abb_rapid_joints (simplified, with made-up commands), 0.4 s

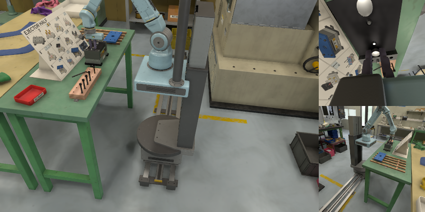R joints 8 28 7 117 -8 41 74, 499 -2 930, -1 9 -100, -100 -2 1, 16. Torso joints 515. Base. Camera -92 1323 1597, 8 -77 -63, -99 -14 4
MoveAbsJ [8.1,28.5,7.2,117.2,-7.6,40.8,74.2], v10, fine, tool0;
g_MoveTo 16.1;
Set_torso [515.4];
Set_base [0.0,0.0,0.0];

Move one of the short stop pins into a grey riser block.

MoveAbsJ [7.9,29.4,7.0,117.6,-7.2,39.2,74.6], v20, fine, tool0;
g_MoveTo 0.3;
Set_base [0.0,-0.1,0.0];
